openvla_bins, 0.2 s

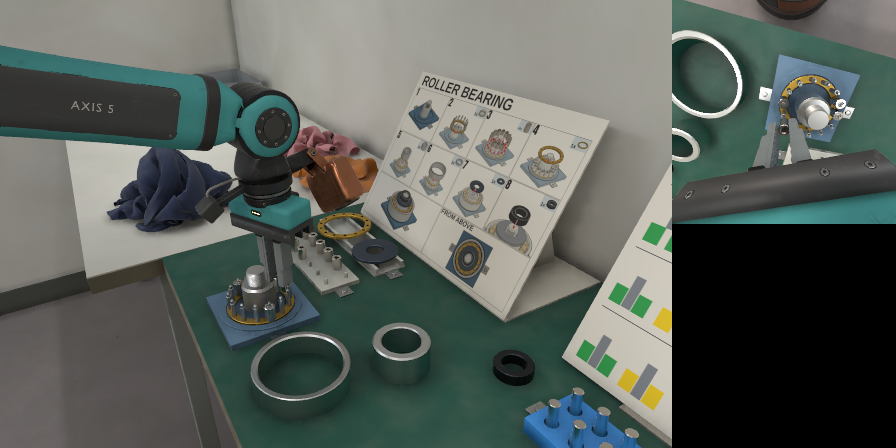R -82 71 767, 7 89 45, -79 -23 57, 15. Camera 486, -6 -89 -45

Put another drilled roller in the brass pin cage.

128 128 128 128 129 129 21
